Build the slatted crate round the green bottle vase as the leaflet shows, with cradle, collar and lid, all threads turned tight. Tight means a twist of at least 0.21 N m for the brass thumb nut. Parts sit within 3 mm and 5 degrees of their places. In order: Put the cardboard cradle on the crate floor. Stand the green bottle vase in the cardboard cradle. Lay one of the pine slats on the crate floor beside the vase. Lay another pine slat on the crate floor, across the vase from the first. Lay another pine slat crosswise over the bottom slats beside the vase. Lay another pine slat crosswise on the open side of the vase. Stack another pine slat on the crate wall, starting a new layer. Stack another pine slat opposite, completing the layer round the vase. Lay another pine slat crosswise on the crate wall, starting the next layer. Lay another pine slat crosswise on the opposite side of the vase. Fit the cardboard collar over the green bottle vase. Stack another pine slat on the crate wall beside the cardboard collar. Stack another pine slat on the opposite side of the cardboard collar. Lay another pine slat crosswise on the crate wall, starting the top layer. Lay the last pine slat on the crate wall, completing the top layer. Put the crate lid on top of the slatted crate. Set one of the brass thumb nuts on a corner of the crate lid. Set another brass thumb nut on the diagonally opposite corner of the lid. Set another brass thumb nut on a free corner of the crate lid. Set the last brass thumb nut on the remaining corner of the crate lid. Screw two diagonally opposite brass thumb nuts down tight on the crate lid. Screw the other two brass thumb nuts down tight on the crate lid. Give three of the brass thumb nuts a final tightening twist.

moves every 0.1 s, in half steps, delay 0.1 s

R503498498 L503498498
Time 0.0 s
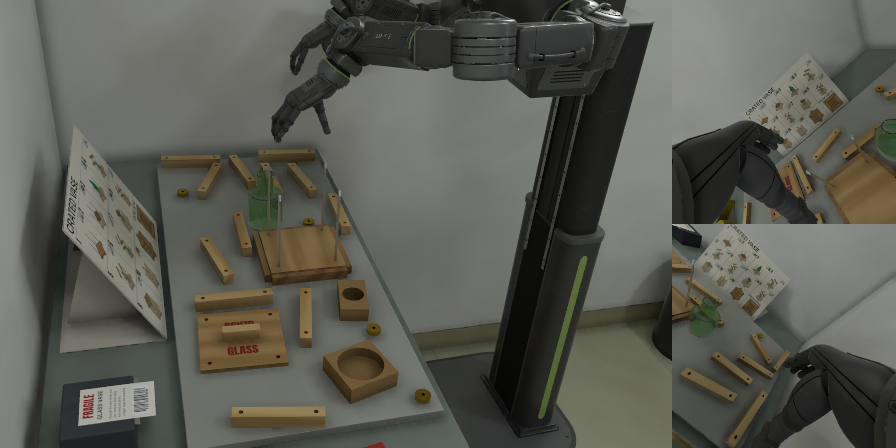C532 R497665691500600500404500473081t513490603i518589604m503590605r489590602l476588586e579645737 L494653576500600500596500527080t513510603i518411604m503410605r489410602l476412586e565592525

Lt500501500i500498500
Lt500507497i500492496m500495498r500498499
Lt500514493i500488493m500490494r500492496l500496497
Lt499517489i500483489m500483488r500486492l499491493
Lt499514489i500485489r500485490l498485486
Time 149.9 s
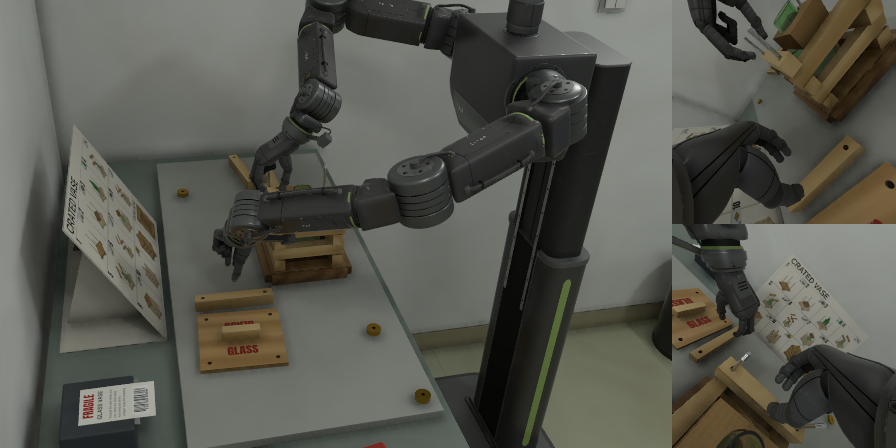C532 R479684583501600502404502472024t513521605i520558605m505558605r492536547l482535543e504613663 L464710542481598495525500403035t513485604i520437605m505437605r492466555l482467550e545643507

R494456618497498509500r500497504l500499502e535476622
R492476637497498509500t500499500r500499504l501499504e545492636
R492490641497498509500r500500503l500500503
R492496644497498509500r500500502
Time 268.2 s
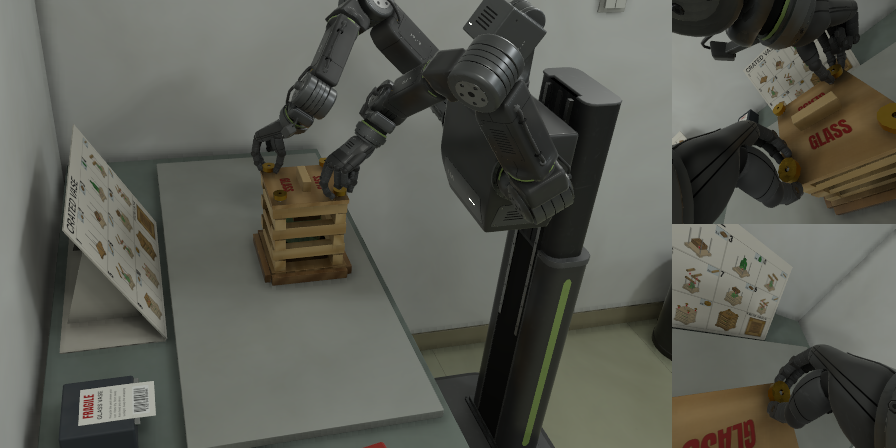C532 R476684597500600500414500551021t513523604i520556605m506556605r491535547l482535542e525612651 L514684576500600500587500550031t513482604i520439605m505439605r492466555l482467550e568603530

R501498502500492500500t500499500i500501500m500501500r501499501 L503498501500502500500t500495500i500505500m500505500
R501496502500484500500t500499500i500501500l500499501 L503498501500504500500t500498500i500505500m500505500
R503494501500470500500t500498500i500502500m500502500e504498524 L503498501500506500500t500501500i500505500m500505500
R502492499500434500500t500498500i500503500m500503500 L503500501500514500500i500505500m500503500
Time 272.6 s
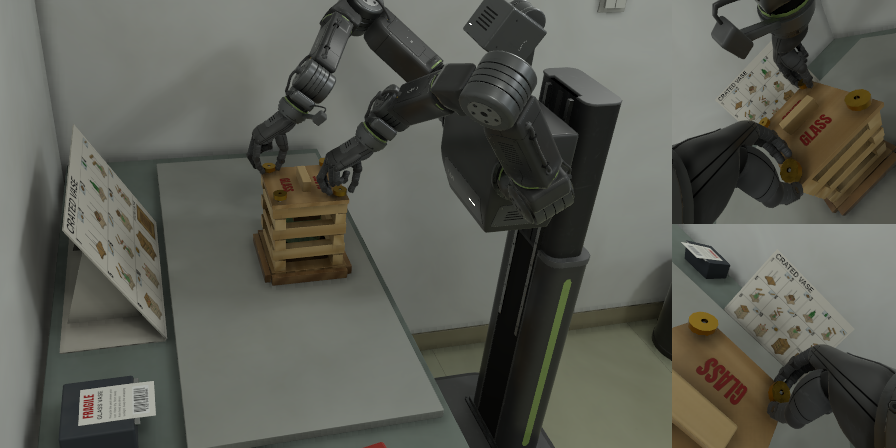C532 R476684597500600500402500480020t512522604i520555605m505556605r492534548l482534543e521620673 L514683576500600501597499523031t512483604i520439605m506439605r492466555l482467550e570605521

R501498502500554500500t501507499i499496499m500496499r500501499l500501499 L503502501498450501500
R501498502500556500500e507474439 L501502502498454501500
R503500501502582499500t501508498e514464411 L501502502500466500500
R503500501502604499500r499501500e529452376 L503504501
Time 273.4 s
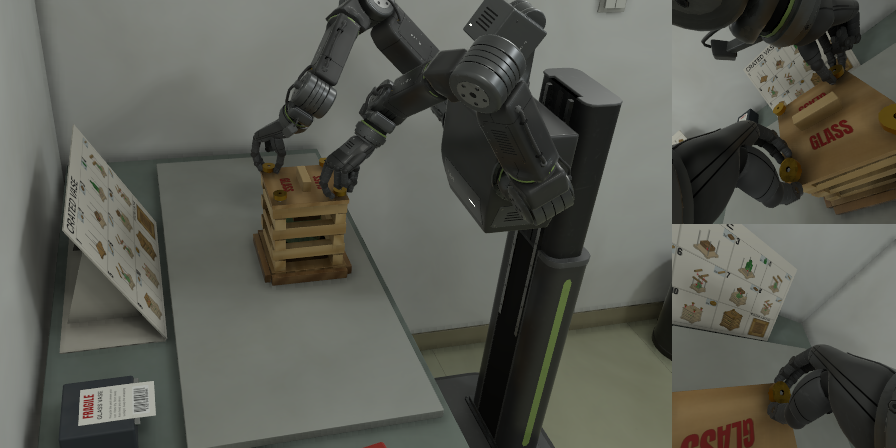C532 R476684597500600500413500549021t512522604i520555605m506556605r491536547l482535543e525612651 L513684575500600501587500550031t512483604i520439605m506439605r492466555l482467550e568603530

R501498502500502500500t502510498i499495499
R503498501t502508499i499496499m499496499
Rt502508498
Rt501506499i500497499m500497499 Lt500497500i500502500m500503500
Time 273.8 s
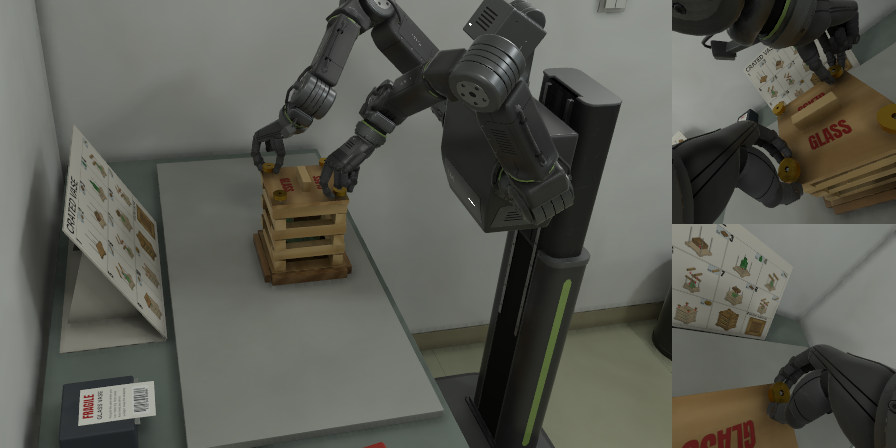C532 R476684597500600500414500550021t513522604i520555605m505556605r491536547l482535543e525612651 L514684576500600501587500550031t512483604i520439605m506439605r492466555l482467550e568603530

R503500501500496500500t500502500i500499500m501499500 L501498502498502501500t500495500i500505500m500505500
R503498501500492500500t500499500i500501500m501500500 Lm500505500
R503496501500484500500t500499500m500501500e502496511 L501498502497504499500t500499500i500505500m500505500
R503494501500470500500t500498500i500502500m500502500 L503498501499506498500t500501500i500505500m500505500
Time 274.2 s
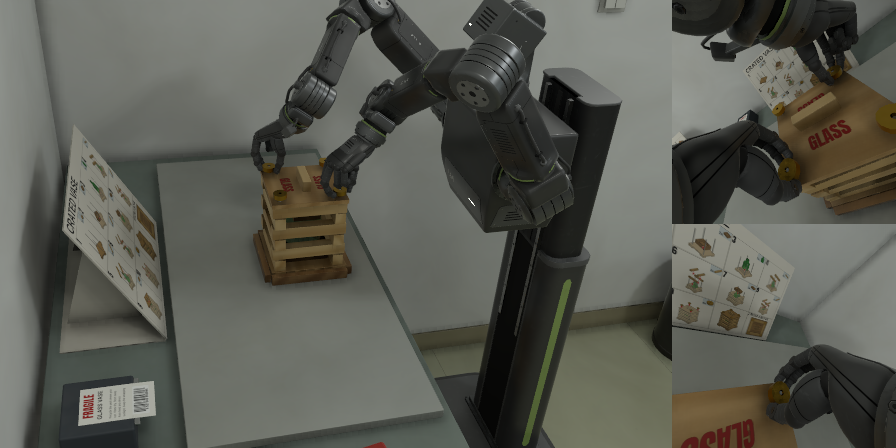C532 R476684597501600500412500547024t513520605i520557606m506557606r491536547l482535543e525612651 L514684576500600500587500549024t512480605i520444605m506444606r492466555l482467550e568603530

R500492500500434500500t500497500i500502500m500503500 L503500501500514500500i500505500m499500500
R503492501500396500500t500496500i500504500m500504500e484528608 L503500501500528500500t500498500i499500500m500501499
R503492501498366501500t500498500i500504500r500500501l500500501 L504500502500562500500t501492499i499502499m500504498r500500499
R504494502497352499500r500499504l501498502 L504500502500598500500t501488497i499505498m500506498r500500497l500500498e516538399
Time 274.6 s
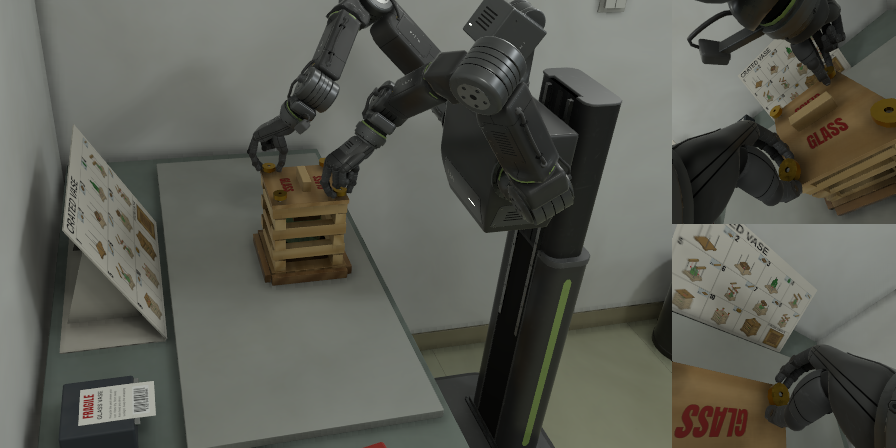C532 R476683597501600501400501504031t513517605i520560606m506561606r491536547l482535543e524614664 L513684576500600500593500537022t513480605i520444606m505445605r492466555l482467550e569604526

R502496503498348501500r500499503l500499503 L503500501500626500500t501491498
R501498502497346502500r500499505l501498504 L503500501501638502500t501491498l501500498
R499498503497346502500r500499504l500499505 L502498499501642502500t501490498i499506499m500507498r500500498l501499498
R498496504496344501500r500499504 L503498501501642502500t501489497i499507498r500500498
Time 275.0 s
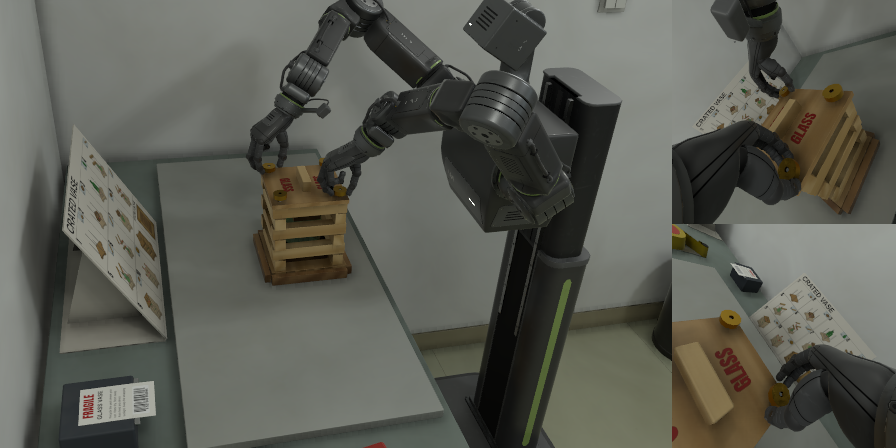C532 R477683597502600503429503430032t513517605i520562606m506561606r491534553l482532548e520628682 L514684576501600499595499469021t512478604i520445605m505445605r492466552l483467547e571614507

R498496504494344502500r500500502e452608516 L502498499501644502500r500500498l500500498
R499496503493344500500 L502500499504644502500r500500498l500500498
R501500502494344499500r500500501e447572444 L502498499504646502500r500500498e441624460
R502502499493350497500 L502498499504646502500
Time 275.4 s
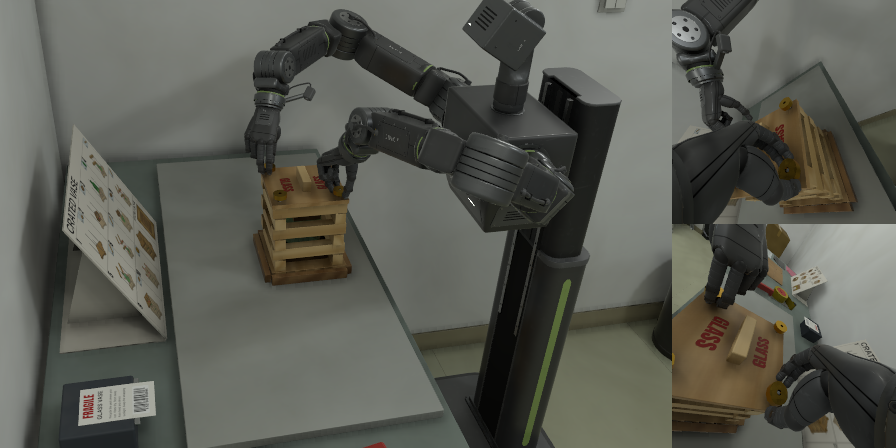C532 R476683598499600503503503400032t513517605i520562606m506561606r491534555l482532550e513643682 L513684576500600498547498412020t513479604i520445605m505446605r492466550l482466545e566633495

R503504498493388497500 L502498499503646501500t501488497r500499498l500499498
R503506498 L502498499504640499500e417572542
L502498499504604499500
R504502499500490500500 L503498501t498490497r500499499
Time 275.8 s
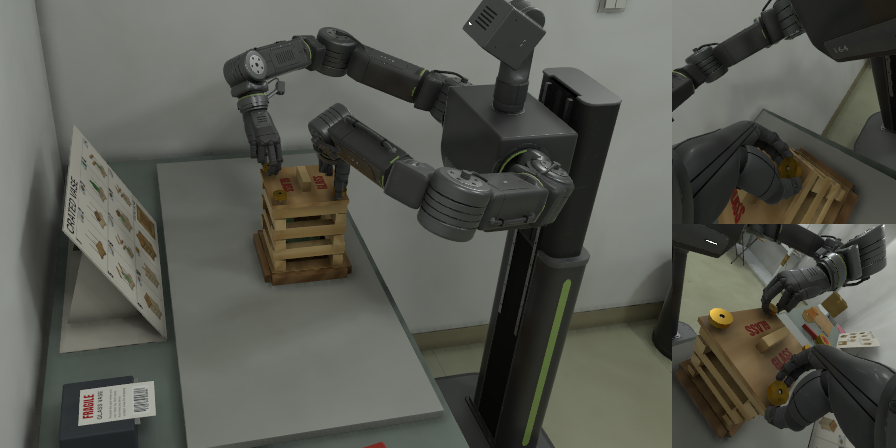C532 R476684598500600500548500413032t513517605i520562606m506561606r491534556l482532550e508648674 L513684576500600500477500403020t514478604i520444605m505446605r492466548l482465543e554645498

hold
hold
L503498501497504499500
hold
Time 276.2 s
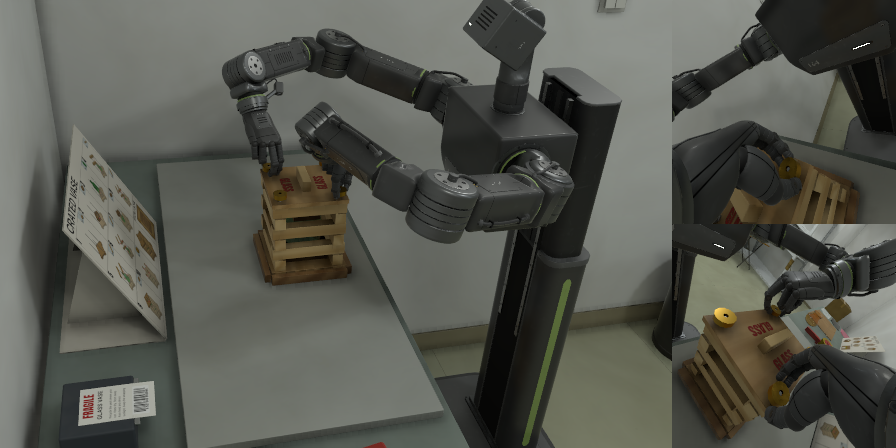C532 R476684597499600500550501413032t513517605i520562606m506561606r491534556l482532550e508648674 L513684576500600501466501406020t513478604i520445605m505446605r492465547l482465543e552646500

hold
L502498499
Rt500503500i500496500m500496500 L502498499500500500500t499492498i499505499m500505498r500499500
R503498501499502498500t500505500i500494500m500494500 L502498499500498500500t500497500i500502500m500502500
Rt500505500i500494500m500494500 L502498499500492500500t500501500i500499500m500499500r500501500
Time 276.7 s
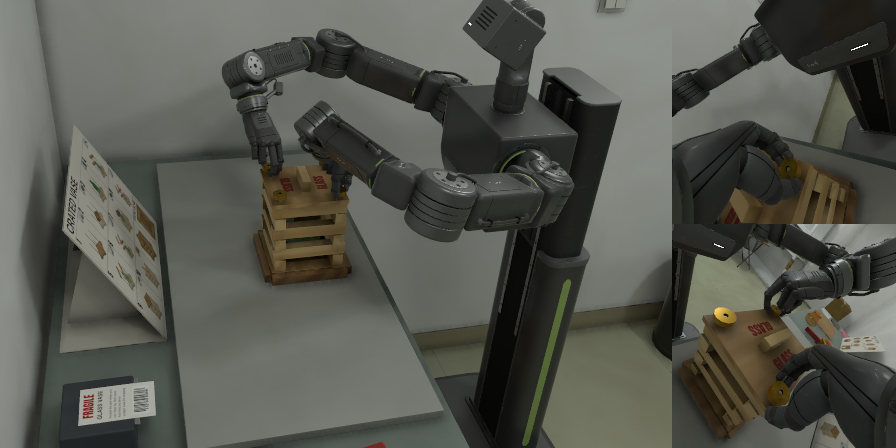C532 R476684597499600500550501413029t513518605i520560606m506559606r491534556l482532550e508648674 L513684576500600500465500406021t513478604i520444605m505446605r492464547l482465543e552646500

R501500502499504498500t500505500i500494500m500494500 L503496498500484500500t500501500i500499500m500499500r500501500
R503500501500506500500t500501500i500498500m500498499 L504494499500470500500t500502500i500498500m500498500
R503500501500514500500t500505499i499497499m499496498r500500499e505492507 L504492499500436500500t500503500i500498500m500498500e540474473
R503500501500530500500t501510497i499494498m499494497r500500498l501501498 L503492501498402501500t500504500i500497500m500497500e559452466
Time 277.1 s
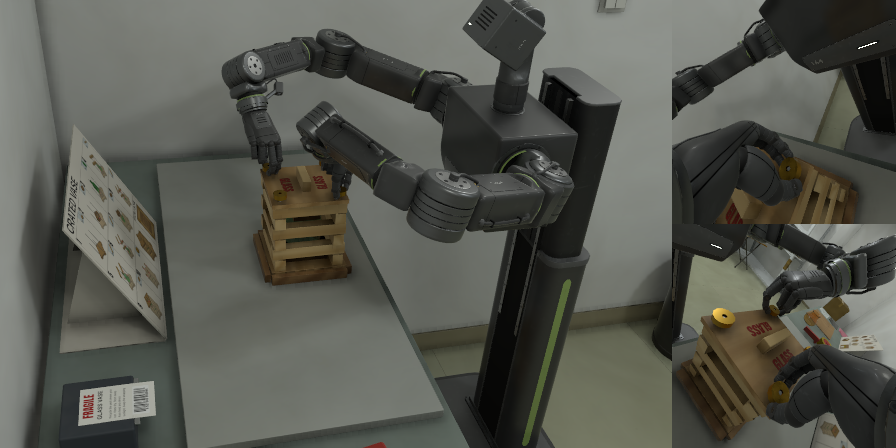C532 R476684597500600500548500412023t513521605i521556606m506556606r491534556l482532550e508648675 L514684576500600500475500403025t513480604i520442606m505443606r492465547l482465543e555645498

R501498502502566499500t501514496i499493498m499493497r500500497 L503494501500376500500t500502500e573430469
R501498502503604501500 L503494501501364502500i500498500m500496500r500500502l500501502
R503498501501634502500t502513497i499492498m500493498r500500498l500500498 L504496502502358503500m500497499r500501505l500502504
R503498501498648501500i498492498r500500498e555416545 L504496502502358503500t499500500r500501504l500502504e566368547
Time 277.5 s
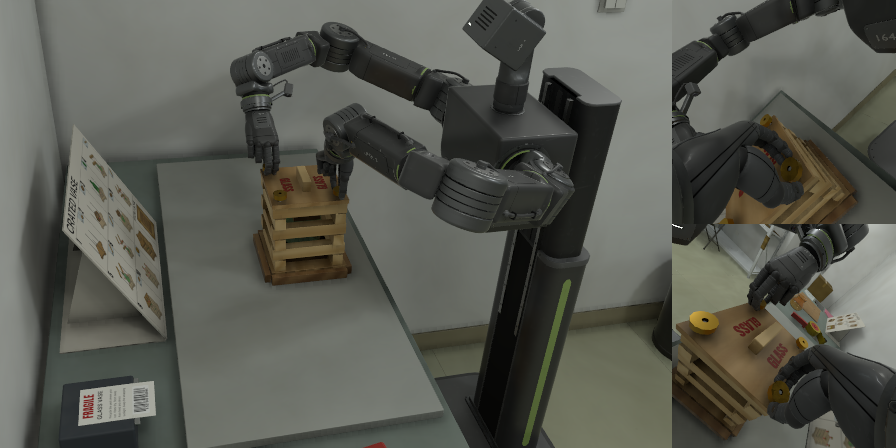C532 R476684597500600502513502401020t512522604i521555606m505555605r491534553l482533548e513642682 L513683575501600498538498408031t513483604i520439606m505440606r492465548l482466544e566632495

R504498502497652502500r500500498l500500498 L505496504502358503500i500499500l500500502
R504498502496652501500e549396483 L503496501502358503500r500500502l500500501
R504500502497654502500m500494498r500500498l501501498e529416458 L502498499502356503500l501500501
R503500501498654504500 L499498498501354504500r500500503l501500503e490418621
